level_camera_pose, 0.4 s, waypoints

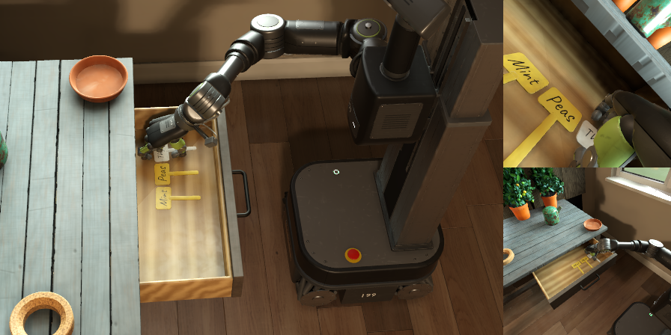R -113 1600 1138, 0 100 -1, -99 0 -16, 30, tips 18 19 98, 19 82 97, 6 50 71, -12 46 63, -26 44 58. Camera 1599, 5 82 57, 100 -7 0
R472900534500600499401500484030t500500500i500500500m500500500r500500500l500500500

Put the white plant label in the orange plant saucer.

R472901534500600500401500483022t500505500i500492500m500500501r500501500
